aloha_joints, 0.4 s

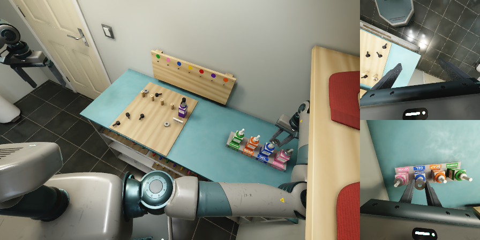R joints 85 103 -76 77 -91 99 -160, 290 -841 168, 0 0 -100, 72 69 0, 35. L joints 118 41 -102 86 -70 98 -136, 640 288 307, 0 0 -100, 0 100 0, 128. Torso joints 705. Base. Camera -26 -279 894, 56 -9 -82, -11 -99 4
[2.051, 0.724, -1.785, 1.508, -1.222, 1.702, -2.372, 1.00, 1.483, 1.804, -1.320, 1.347, -1.589, 1.733, -2.795, 0.27, 0.705, 0.000, 0.000, 0.000]

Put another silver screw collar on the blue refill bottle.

[2.051, 0.724, -1.785, 1.508, -1.222, 1.702, -2.372, 1.00, 1.475, 1.813, -1.345, 1.362, -1.577, 1.703, -2.789, 0.23, 0.705, 0.000, 0.000, 0.000]
